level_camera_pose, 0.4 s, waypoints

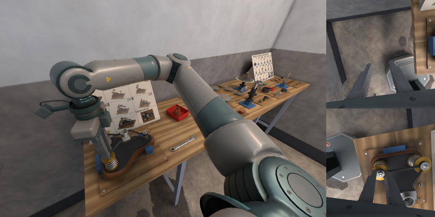R -195 353 246, 0 100 0, -20 0 98, 21. L -467 305 153, 0 100 0, 86 0 51, 44. Base. Head -38 35. Camera 488, 0 57 82, 100 0 0
R451588311500600500480500598021 L383576288500600500586500551044 B500500500 E500500

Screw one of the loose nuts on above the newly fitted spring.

R451588311500600500480500598000
